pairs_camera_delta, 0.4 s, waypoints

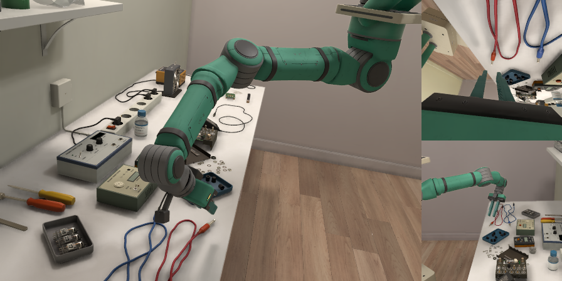R -11 167 950, 31 44 84, -83 -31 46, 28. Camera 1453, 11 -91 -41

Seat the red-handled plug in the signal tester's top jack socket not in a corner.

position x=-4 y=+58 z=+20 rotation rx=+0.0 ry=+0.1 rz=+0.0 grip=-7
